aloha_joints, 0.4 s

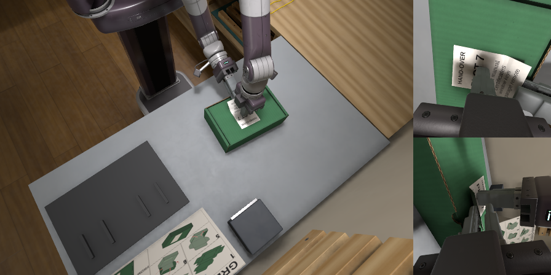R joints -52 40 75 48 65 -64 -106, 480 59 924, 94 -11 -31, 31 -3 95, 13. L joints -16 54 20 68 -1 34 -79, 541 53 908, 7 0 -100, -99 11 -7, 0. Torso joints 798. Base. Camera 738 -274 1607, -26 22 -94, 58 82 3
[-0.283, 0.948, 0.352, 1.179, -0.026, 0.598, -1.380, 0.00, -0.914, 0.702, 1.309, 0.838, 1.135, -1.113, -1.852, 0.14, 0.798, 0.000, 0.000, 0.000]

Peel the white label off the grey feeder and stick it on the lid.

[-0.282, 0.963, 0.351, 1.169, -0.025, 0.595, -1.380, 0.00, -0.938, 0.588, 1.388, 0.935, 1.133, -1.140, -1.790, 0.14, 0.798, 0.000, 0.000, 0.000]
